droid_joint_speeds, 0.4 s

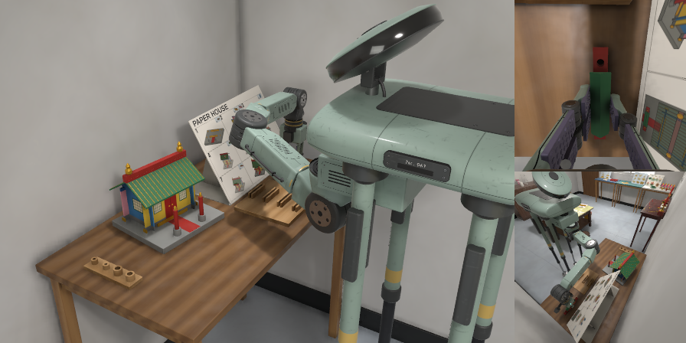R joints 12 105 99 76 74 85 1, 623 -462 35, 0 0 -100, 100 6 0, 23. Torso joints 578. Base. Camera -272 1043 893, 51 -73 -45, -82 -57 -1

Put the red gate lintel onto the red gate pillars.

[-0.25, 0.15, -0.13, 0.23, -0.10, 0.09, 0.02, 0.83, 0.000, 0.000, 0.000, 0.000]
